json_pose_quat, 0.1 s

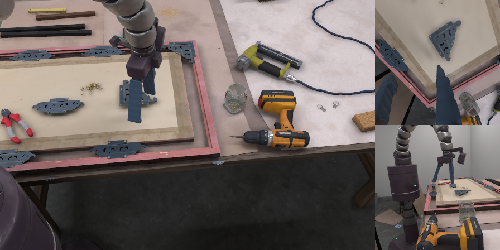R 605 9 935, 8 3 -100, 92 38 8, 116. Camera 82 -525 1697, 51 37 -78, 62 -79 3
{"arm": {"position": [0.605, 0.009, 0.935], "rotation": [0.024, 0.555, 0.831, 0.034], "gripper": 0.116}}

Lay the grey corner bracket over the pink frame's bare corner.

{"arm": {"position": [0.628, 0.047, 0.922], "rotation": [0.036, 0.622, 0.781, 0.047]}}
